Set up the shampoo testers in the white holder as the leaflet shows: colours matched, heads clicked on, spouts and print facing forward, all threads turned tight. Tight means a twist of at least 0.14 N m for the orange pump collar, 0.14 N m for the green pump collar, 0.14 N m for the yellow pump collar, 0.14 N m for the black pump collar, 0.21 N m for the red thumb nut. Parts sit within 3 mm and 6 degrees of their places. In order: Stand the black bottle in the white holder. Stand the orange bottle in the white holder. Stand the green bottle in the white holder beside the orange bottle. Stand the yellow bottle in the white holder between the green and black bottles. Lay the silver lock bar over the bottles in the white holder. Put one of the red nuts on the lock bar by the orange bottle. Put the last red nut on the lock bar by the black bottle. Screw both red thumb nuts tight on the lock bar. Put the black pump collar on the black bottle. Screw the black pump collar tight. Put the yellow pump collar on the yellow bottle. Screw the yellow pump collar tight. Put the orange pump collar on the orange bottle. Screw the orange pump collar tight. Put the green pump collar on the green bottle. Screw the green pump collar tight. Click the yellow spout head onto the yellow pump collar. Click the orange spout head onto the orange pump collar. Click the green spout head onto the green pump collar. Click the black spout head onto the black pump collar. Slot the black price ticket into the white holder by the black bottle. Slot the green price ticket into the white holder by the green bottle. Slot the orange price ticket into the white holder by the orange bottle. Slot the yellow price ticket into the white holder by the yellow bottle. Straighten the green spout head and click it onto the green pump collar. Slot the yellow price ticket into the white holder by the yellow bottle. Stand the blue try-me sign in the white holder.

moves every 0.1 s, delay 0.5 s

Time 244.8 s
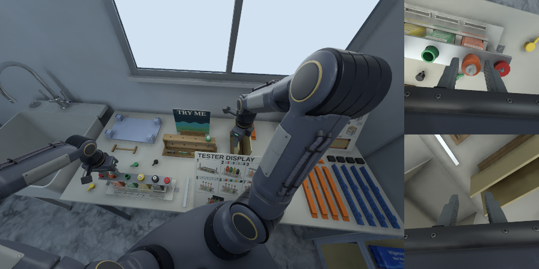C552 R540649357500600500557500582041e549534302 L397667323500600500401500489040e376572257 E475552

L500499500500440500500
L501499499500440500500
L500499499500441500500
L500499499500441500500e510491506
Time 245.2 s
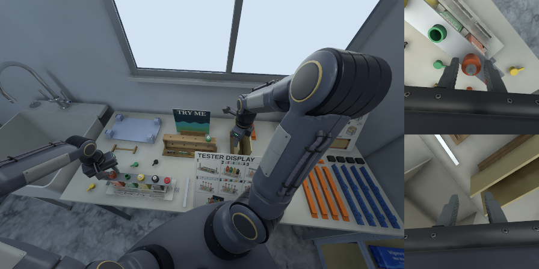C552 R540648357500600500557500582041e549534302 L397667323500600500431500428040e379567259 E475552

L500500499500439500500
L501500499500440500500
L501499499500441500500
L501499499500439500500
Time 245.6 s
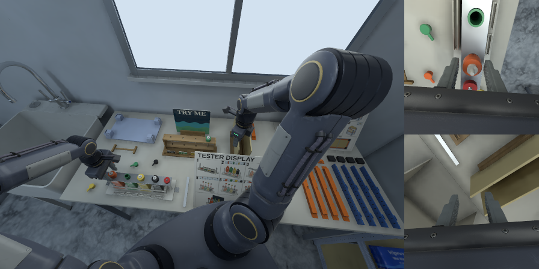C552 R540648357500600500557500582041e549534302 L397667323500600500521500402040e385561261 E475552

L500499499500440500500e512493506
L500499499500439500500
L500499499500441500500
L500499499500440500500
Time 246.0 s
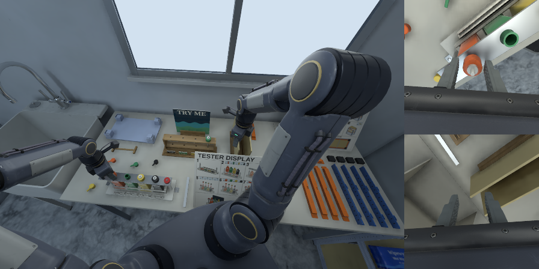C552 R540649356500600500557500582041e548534302 L397667323500600500589500454040e390557264 E475552

L500499499500440500500
L500499499500440500500
L501500499500440500500e513495508
L501500499500440500500
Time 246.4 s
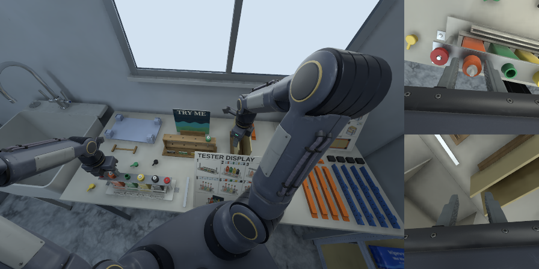C552 R540648356500600500557500582041e549534302 L397667323500600500596500527040e396554267 E475552

L500500499500441500500
L500499499500441500500
L500499499500440500500
L500499499500439500500
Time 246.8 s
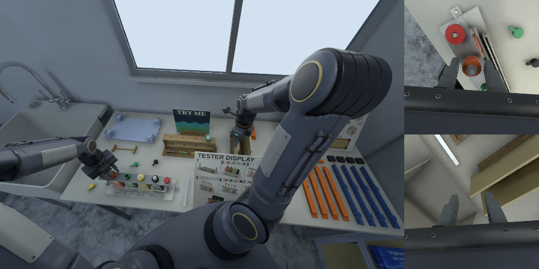C552 R540648357500600500557500582041e548534302 L397667323500600500540500591040e402551270 E475552

L500499499501441500500
L501499499500441501500e518498509
L501500499500441500500
L500500499500440500500e529501516
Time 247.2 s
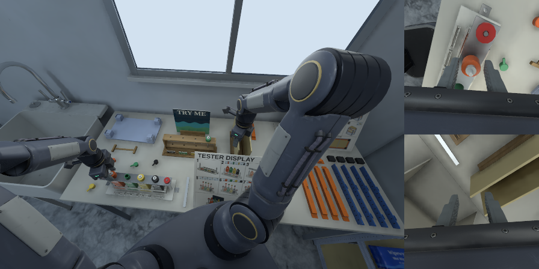C552 R540649356500600500557500582041e548534302 L397667323500600500447501585040e409549274 E475552

L500499499500452500500e533501517
L501499500500476501500
hold
L499500498500500500500
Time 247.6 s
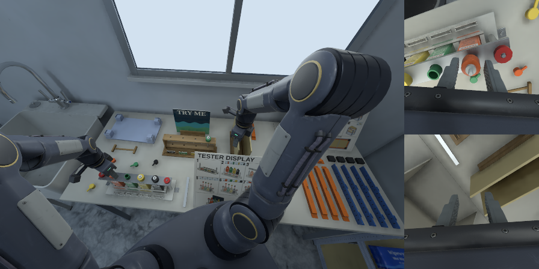C552 R540649356500600500557500582041e548534302 L397667323500600500401500515040e417548277 E475552

hold
L500499499500501500482
hold
hold
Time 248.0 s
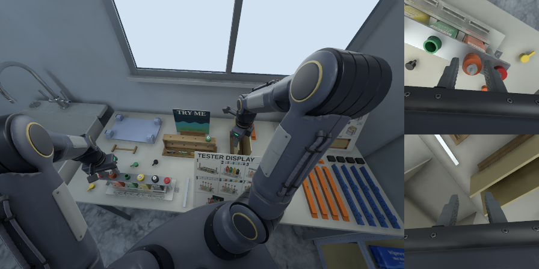C552 R540649356500600500557500582041e548534302 L397667323500600500404500471040e425548282 E475552

hold
hold
hold
hold
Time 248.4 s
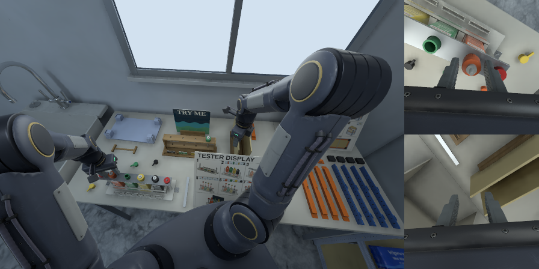C552 R540649356500600500557500582041e548534302 L397667323500600500404500472040e425548282 E475552

hold
L500500499500512500490e502501502
L500500499500536500500
L500500499500554500500
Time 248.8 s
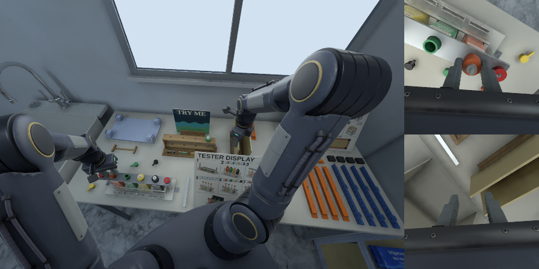C552 R540649356500600500557500582041e548534302 L397667323500600500404500472029e425548282 E475552

L500501498500560500500
L500501498500559500500
L499501499500560500500
L499501499500561500500
L499500499500559500500
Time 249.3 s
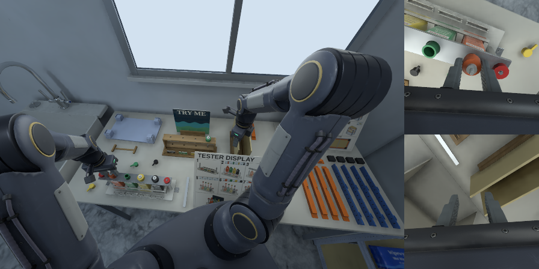C552 R540649356500600500557500582041e548534302 L397667323500600500400500506029e422548280 E475552

L499501499500560500500
L499501499500560500500
L499501499500561500500
L499501499500559500500
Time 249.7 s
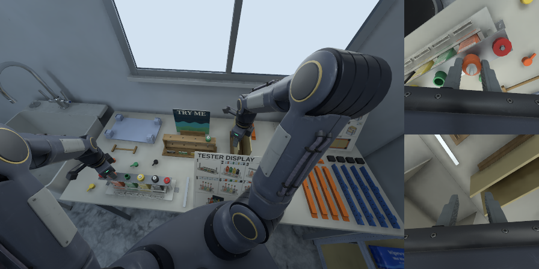C552 R540649357500600500557500582041e548534302 L397667323500600500448500586029e414548276 E475552

L499501500500559500500
L499501500500560500500
L499501500500561500500
L499501500500561500500
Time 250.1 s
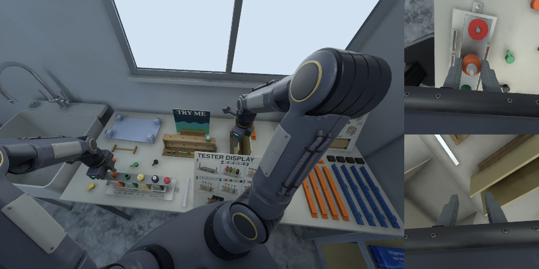C552 R540649357500600500557500582041e548534302 L397667323500600500523500597029e407549272 E475552

L499501500500559500500
L500501500501559500500
L500501500501560500500
L500501500500559500500e483511493
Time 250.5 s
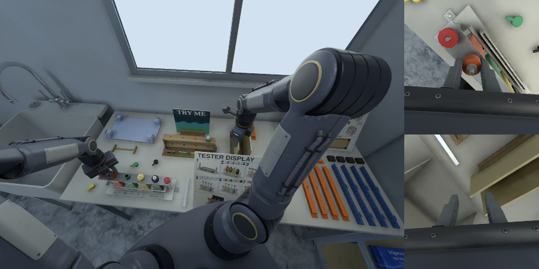C552 R540649357500600500557500582041e548534302 L397667323500600500589500546029e400552269 E475552

L500501500500560500500
L500501500501559500500
L500501500501560500500
L501501499501561500500
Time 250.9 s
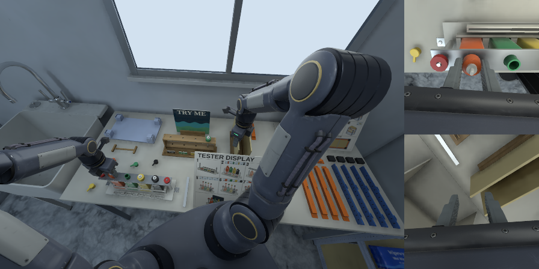C552 R540648357500600500557500582041e548534302 L397668323500600500588500452029e394555266 E475552

L501501499501560500500
L501500499500559500500
L500500499500560500500
L500500499500560500500
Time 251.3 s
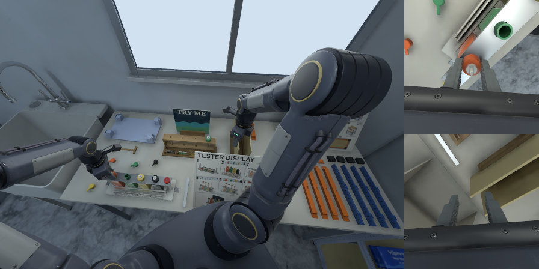C552 R540648357500600500557500582041e548534302 L397668323500600500531500405029e387559263 E475552

L501501499500560500500e483518493
L500501499500559500500
L500500499500547500500
L500500499500524500500
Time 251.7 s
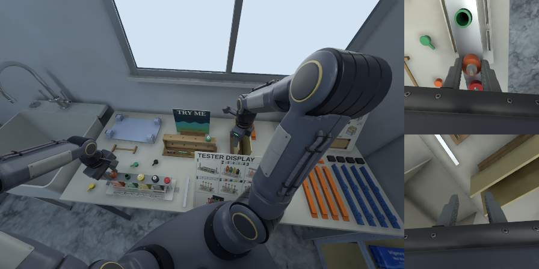C552 R540648357500600500557500582041e549534302 L397668323500600500447500415029e383564261 E475552

hold
hold
L500500499500500500511
hold
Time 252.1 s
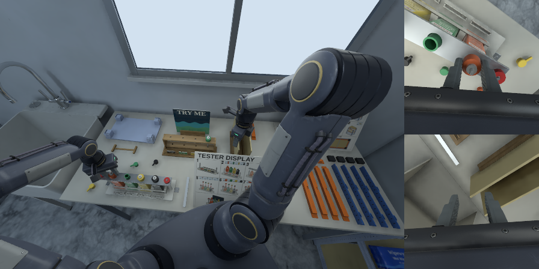C552 R540648357500600500557500582041e549534302 L397668323500600500400500490029e377570259 E475552

hold
hold
hold
hold
L501499499500496500500
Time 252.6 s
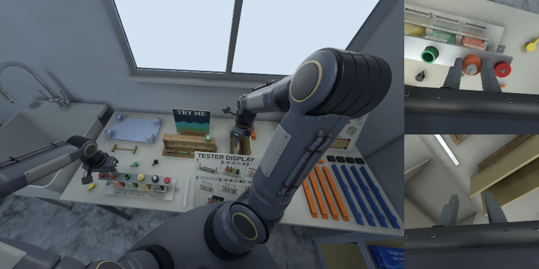C552 R540649357500600500557500582041e548534302 L397668323500600500400500496029e377570258 E475552

L501499499500476500500
L500499499500454500500e506492503
L500499499500443500500
L500499499500440500500
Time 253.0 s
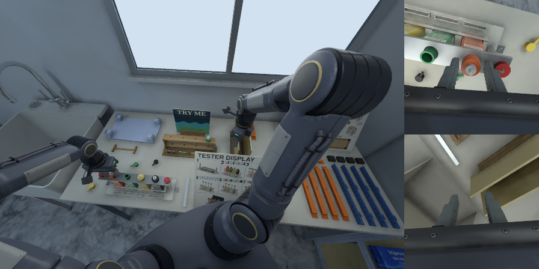C552 R540648357500600500557500582041e549534302 L397668323500600500400500496040e377570258 E475552

L500499499500439501500
L501499500500440501500
L501499499500441500500e510491505
L500499499500441500500
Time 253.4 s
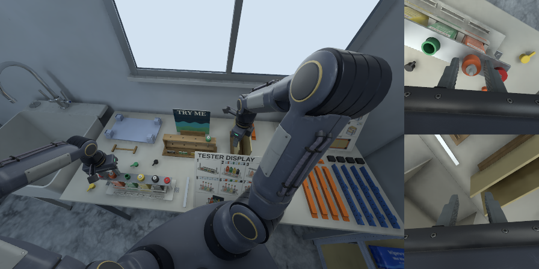C552 R540649357500600500557500582041e548534302 L397668323501600500416500445040e379567259 E475552

L500499499500440500500
L501499499500440500500
L500499499500440500500
L500499499500439500500
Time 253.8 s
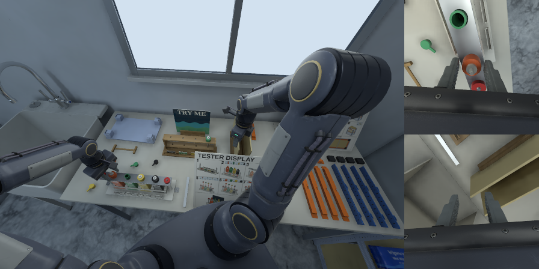C552 R540649356500600500557500582041e548534302 L397668323500600500478500402040e384562262 E475552

L500500499500440500500e512493506
L501500499500441500500
L500499499500441500500
L500499499500441500500
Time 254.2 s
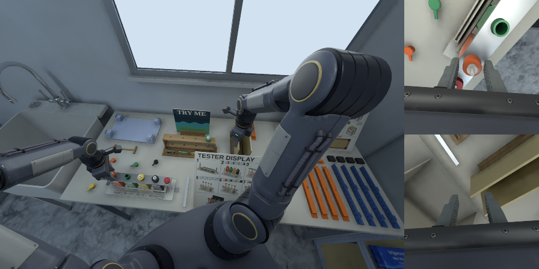C552 R540649357500600500557500582041e548534302 L397668323500600500561500421040e390558264 E475552

L500499499500440500500
L501499499500439500500
L501499499500440500500
L500500499500441500500e514496508
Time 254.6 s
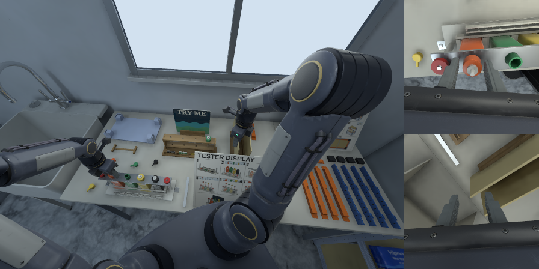C552 R540648357500600500557500582041e549534302 L397668323500600500600500495040e396554267 E475552

L500500499500441500500
L500499499500440500500
L501499499500440500500
L500499499500440500500
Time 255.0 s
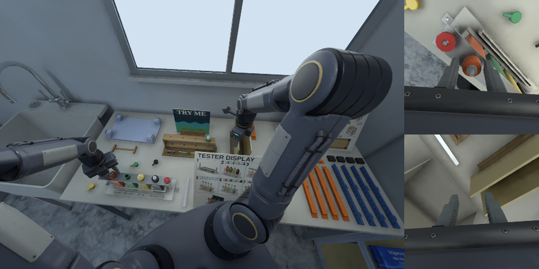C552 R540648357500600500557500582041e549534302 L397668323500600500559500581040e403551270 E475552

L500500499500441500500
L500500499500440500500
L501499499500441500500e517499510
L500499499500441500500
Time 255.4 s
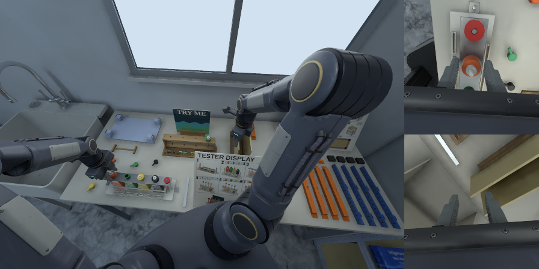C552 R540648357500600500557500582041e549534302 L397668323500600500476500597040e410549274 E475552

L500500499500440500500
L500500499500445501500e527503514
L500499499500465501500
L500499499500487500500
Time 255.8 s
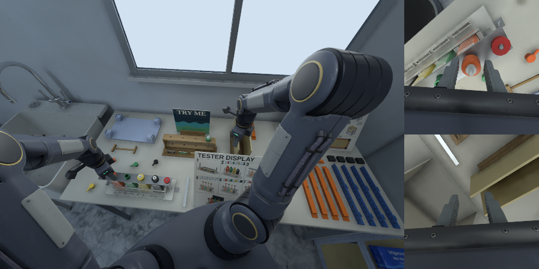C552 R540648356500600500557500582041e548534302 L397668323500600500416500555040e418548278 E475552

hold
L500500499500500500500
hold
hold
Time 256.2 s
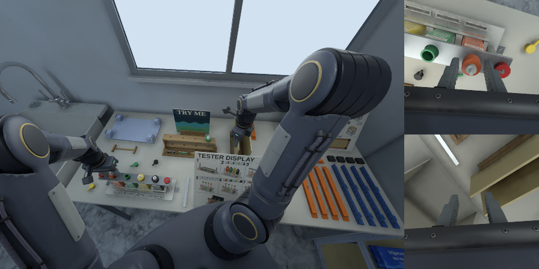C552 R540648356500600500557500582041e549534302 L397668323500600500403500477040e427548283 E475552

L500499498500500500482
hold
hold
hold
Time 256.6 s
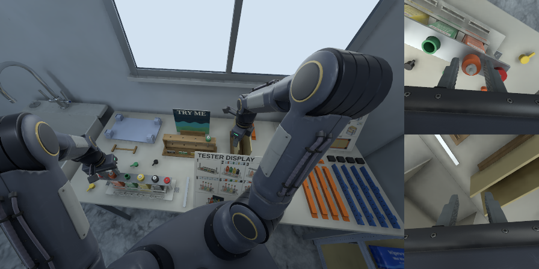C552 R540648356500600500557500582041e549534302 L397668323500600500404500472040e427548283 E475552

hold
hold
hold
hold
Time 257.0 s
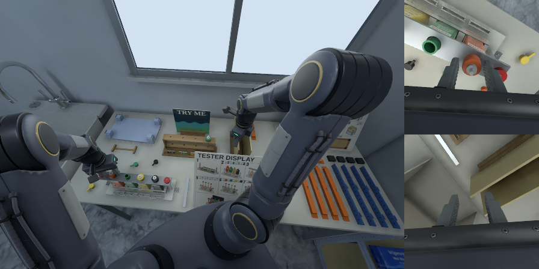C552 R540648356500600500557500582041e548534302 L397668323500600500404500472040e427548283 E475552

L500500499500504500500
L500500499500525500490
L500501499500547500500
L500501499500557500500
L500501499500559500500
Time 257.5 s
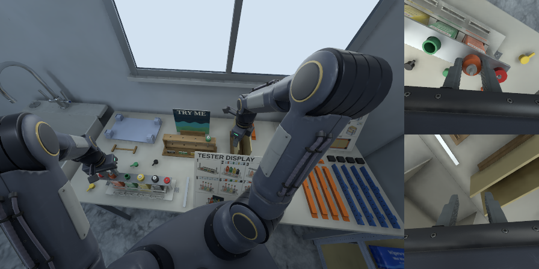C552 R540648356500600500557500582041e548534302 L397668323500600500404500472029e427548283 E475552

L500501499500560500500
L500501499500560500500
L499501499500561500500
L499501499500561499500
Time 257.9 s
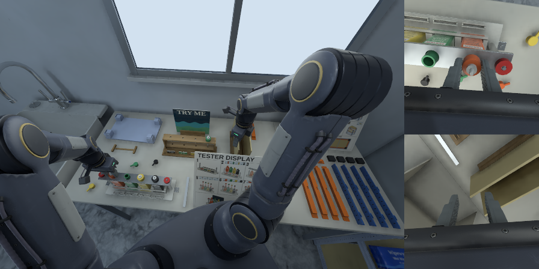C552 R540648357500600500557500582041e548534302 L397668323500600500404500527029e421548280 E475552

L500501499500560499500
L500501499500560500500
L500501499500560500500
L499501499500560500500
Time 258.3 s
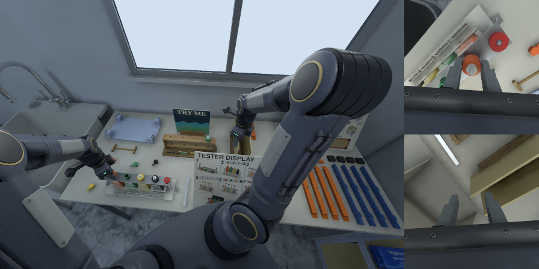C552 R540648357500600500557500582041e548534302 L397668323500600500459500591029e413548276 E475552

L499501499500560500500
L500501499500561500500
L500501500500560500500e480509492
L500501500500561500500
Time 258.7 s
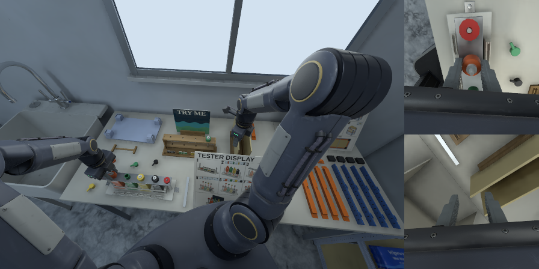C552 R540648357500600500557500582041e548534302 L397668323500600500544500590029e406550272 E475552

L499501499500560500500
L500501499500560500500
L500501499500560500500
L500501499500561500500
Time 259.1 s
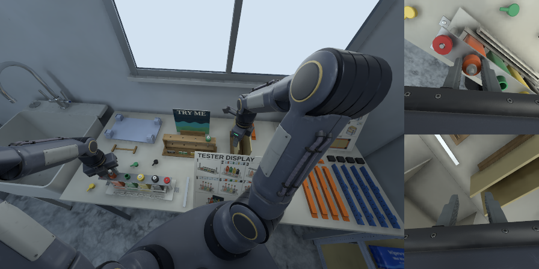C552 R540648357500600500557500582041e548534302 L397668323500600500599500513029e398553269 E475552

L500501499500560500500
L500501499500561500500
L500501499500560500500
L500501499500561500500
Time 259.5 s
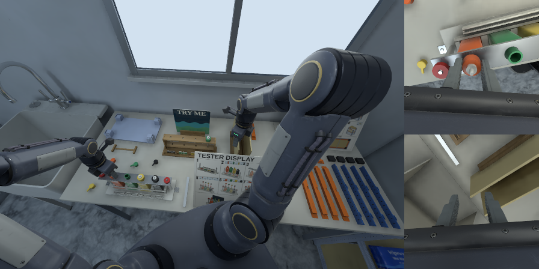C552 R540648357500600500557500582041e548534302 L397668323500600500581500441029e392556266 E475552

L500501499500560500500e485514494
L500501499500559500500
L500501499500553500500
L500501499500543500500
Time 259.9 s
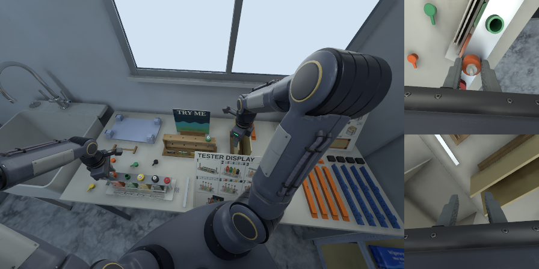C552 R540648357500600500557500582041e548534302 L397668323500600500506500400029e386560263 E475552

L500501499500534500500
L500501499500525500500
L500501499500515500500
hold
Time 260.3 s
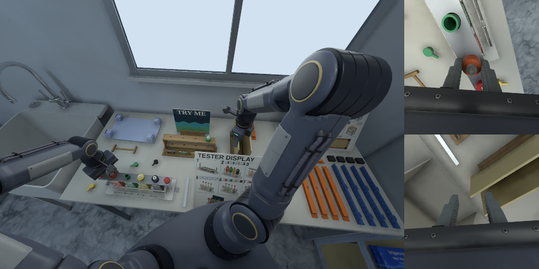C552 R540648357500600500557500582041e549534302 L397668323500600500426500433029e381565261 E475552

hold
hold
L500500498500511500500
L500500498500522500500
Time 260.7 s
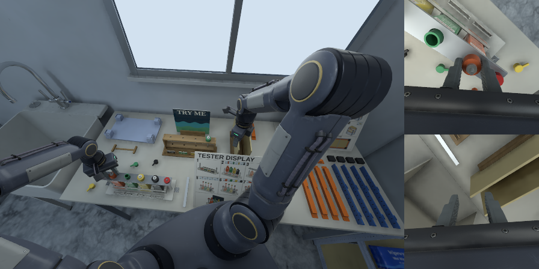C552 R540648357500600500557500582041e548534302 L397668323500600500409500459029e379567260 E475552

L500500498500523500500
L500500498500517500500
L500500498500510500500
hold
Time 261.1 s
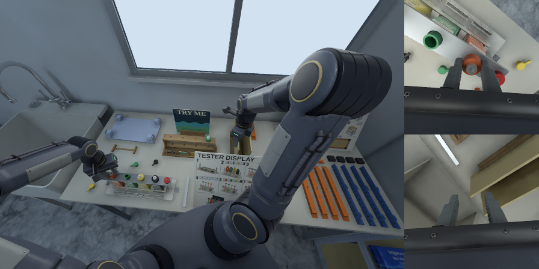C552 R540648357500600500557500582041e548534302 L397668323500600500407500464029e379567259 E475552

L500500499
hold
L500500499500501500513
hold
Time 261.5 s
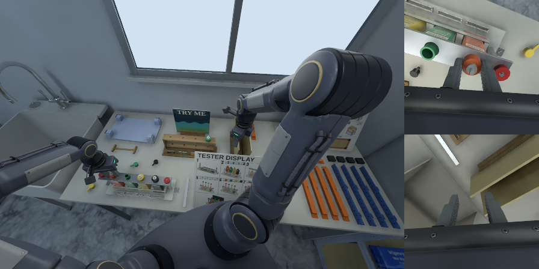C552 R540648357500600500557500582041e548534302 L397668323500600500401500488029e378569259 E475552

hold
hold
hold
hold
R492502504500498500504 L500492499
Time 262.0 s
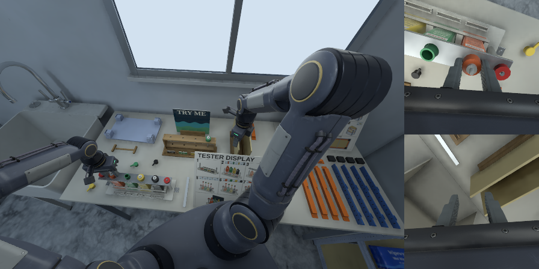C552 R540648357500600500557500582041e548534302 L397669323500600500401500488037e378569259 E475552

R483504510500495500500 L500483499500499500500
R472507517500491500500 L499475497500493500500
R465509521500489500500 L498472493500485500500
R460510524500488500500 L495477485500474500500e507482482
R461510524501489500500 L492487477500465500500
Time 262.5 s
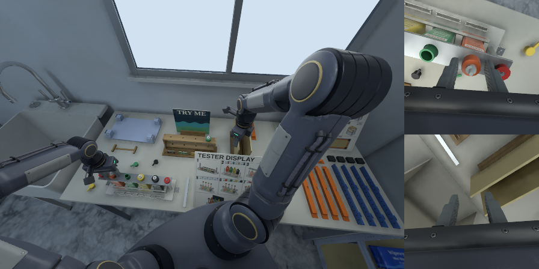C552 R539649357500600500556500583041e548534303 L397668323500600500401500489042e378568259 E475552

R460510524501488501500 L490493472500459500500
R462509522500488501500 L490496471500459500500
R468508519500490501500 L489498470499459500500
R477506514501494500500 L489499470499460500500
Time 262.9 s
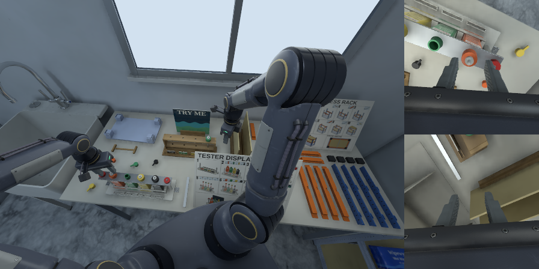C552 R526653366501600499544500590041e538538312 L396658320500600500405500469042e381561253 E475552

R489503507501497500500 L489499470500460500500
L489499470500459500500
R501499499 L489499470500460500500
R501499499 L489499470500459500500
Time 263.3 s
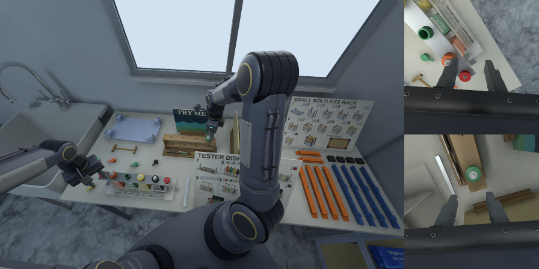C552 R510657375500600499528501596045e529544322 L392656309500600500439500421042e386553243 E475552

L489499470500460500500
L489500470500459500500
L489500469500459500500
L489499469500460500500
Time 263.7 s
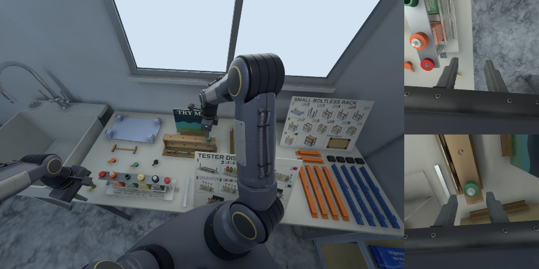C552 R507658377500600500526500597045e526545324 L387656296500600500493500400042e392547236 E475552

L489499470500459500500
L489499470499459500500
L489499470499460500500
L490499471500462500500
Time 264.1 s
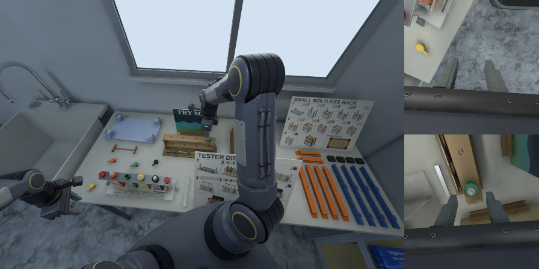C552 R507658377500600500526500597045e527545324 L381656282500600501557500418042e398542230 E475552

L492500476500468500500
L494500483500477500500
L497500491500488500500
L499499496
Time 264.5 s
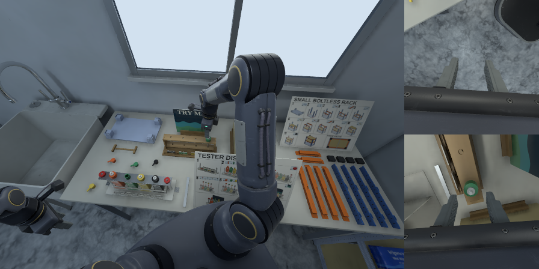C552 R507658377500600500526500597045e527545324 L377656271500600500590500457042e404539226 E475552

hold
hold
hold
hold
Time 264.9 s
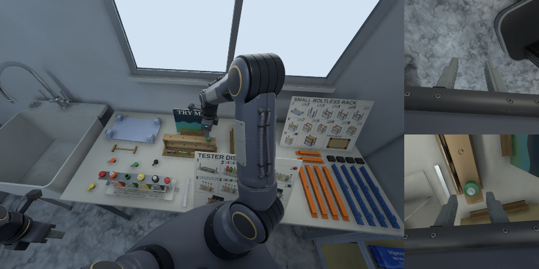C552 R507658377500600500526500597045e527545324 L374656264500600500600500492042e406538224 E475552

hold
R502500500 L501499500
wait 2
R501499499
L501500499
R501503499
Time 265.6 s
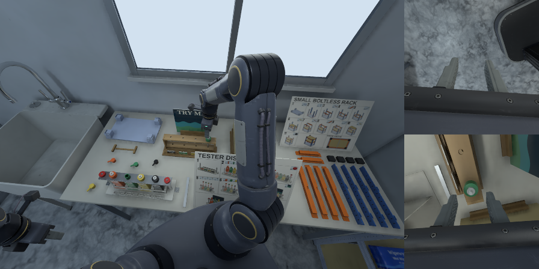C552 R507658377500600500526500597045e527545324 L374656264500600500600500491042e406538224 E475552

R501511498
R501519498
R500524498
R500524499
R501521499
R501515499
